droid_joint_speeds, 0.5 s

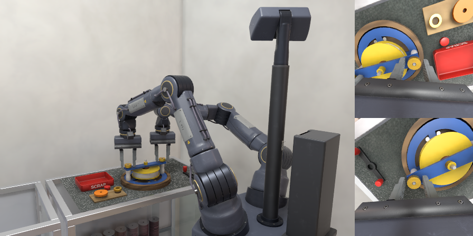R joints 2 64 68 75 -67 96 -81, 499 18 91, 0 0 -100, 57 82 0, 39. L joints -31 40 -36 78 2 69 147, 539 180 93, 0 0 -100, 57 82 0, 39. Torso joints 574. Base. Camera -463 923 516, 68 -71 -18, -72 -70 1

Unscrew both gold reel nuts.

[-0.07, -0.14, -0.23, 0.00, 0.18, -0.14, 2.15, 0.65, 0.29, -0.10, 0.51, 0.00, -0.37, 0.02, -1.96, 0.65, -0.002, 0.000, 0.000, 0.000]
